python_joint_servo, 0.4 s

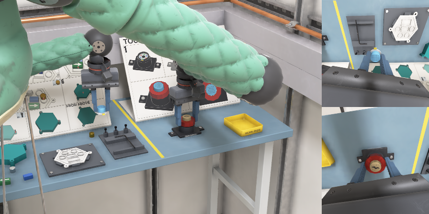R joints 47 38 -66 80 58 -79 -11, 817 -285 47, 0 0 -100, -74 67 0, 54. L joints 37 18 -60 100 41 -102 90, 656 -53 131, 0 0 -100, -46 89 0, 27. Torso joints 945. Base. Camera -679 -692 798, 86 29 -41, 31 -95 -1
right.servo_j([0.812, 0.669, -1.156, 1.390, 1.011, -1.375, -0.185])
right.gripper.move(0.054)
left.servo_j([0.641, 0.310, -1.053, 1.746, 0.708, -1.785, 1.568])
left.gripper.move(0.027)
torso.move(0.945)
base.move(0.000, 0.000, 0.000)

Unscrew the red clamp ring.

right.servo_j([0.879, 0.686, -1.269, 1.385, 1.080, -1.319, -1.046])
right.gripper.move(0.045)
left.servo_j([0.641, 0.310, -1.053, 1.746, 0.708, -1.784, 1.568])
left.gripper.move(0.022)
torso.move(0.946)
